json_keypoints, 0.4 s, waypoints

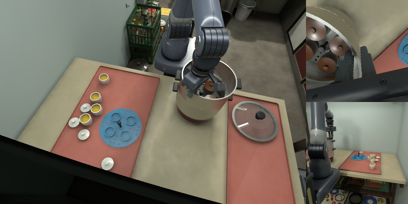R 466 122 241, 1 0 -100, 84 -54 1, 16. Base. Camera 835 60 738, -50 -12 -86, -25 97 1
{"arm": {"points": [465.5, 122.3, 361.4, 451.5, 132.1, 241.3, 481.4, 112.9, 241.5]}, "base": [0.0, 0.0, 0.000]}

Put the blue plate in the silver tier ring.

{"arm": {"points": [481.3, 83.0, 404.2, 468.8, 94.0, 284.0, 496.5, 71.8, 284.4]}, "base": [-0.1, 0.0, 0.000]}
